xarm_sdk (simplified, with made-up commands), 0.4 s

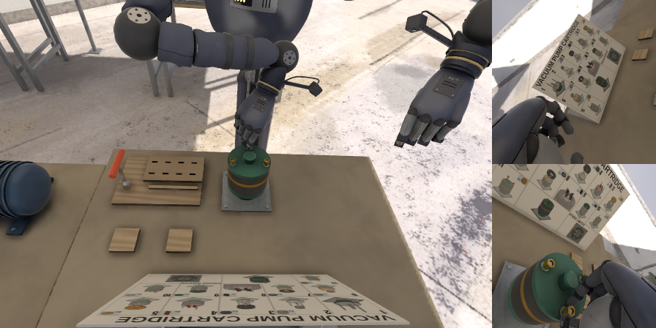R 360 66 1000, 0 -19 -98, 99 -16 3, 6, tips 16 32 125, 16 60 125, 7 45 63, -10 42 56, -22 41 51. L 418 371 1150, 1 -1 -100, -91 42 -1, 15, tips 17 -26 106, 17 -68 108, 7 -44 74, -10 -40 66, -21 -39 59. Base. Camera 865 144 1490, -65 -11 -75, -23 97 6
right.set_servo_cartesian([360.0, 65.8, 999.5, 178.3, 11.0, 80.4])
right.set_gripper_position(51)
right.move_thumb(15.7, 32.1, 124.6)
right.move_index(15.7, 60.2, 125.3)
right.move_middle(6.9, 45.5, 62.6)
right.move_ring(-10.0, 42.1, 56.2)
right.move_little(-21.7, 41.3, 51.3)
left.set_servo_cartesian([418.3, 370.9, 1150.0, -179.5, -0.1, -115.0])
left.set_gripper_position(129)
left.move_thumb(17.4, -26.2, 106.1)
left.move_index(17.3, -67.7, 108.2)
left.move_middle(6.6, -43.7, 73.8)
left.move_ring(-10.1, -40.3, 66.2)
left.move_little(-21.1, -39.0, 59.4)
base.move(0.0, 0.0, 0.0)

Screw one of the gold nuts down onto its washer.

right.set_servo_cartesian([360.2, 65.3, 999.3, 178.4, 7.5, 132.0])
right.set_gripper_position(81)
right.move_thumb(15.6, 29.4, 124.7)
right.move_index(15.0, 62.4, 125.3)
right.move_middle(6.9, 44.0, 66.6)
right.move_ring(-10.0, 41.6, 59.7)
right.move_little(-21.7, 39.8, 54.8)
left.set_servo_cartesian([418.2, 370.8, 1149.9, -179.5, -0.1, -115.0])
left.set_gripper_position(134)
left.move_thumb(17.3, -25.5, 106.8)
left.move_index(17.3, -68.2, 108.1)
left.move_middle(6.6, -43.8, 73.7)
left.move_ring(-10.1, -39.5, 66.0)
left.move_little(-21.4, -39.4, 59.0)
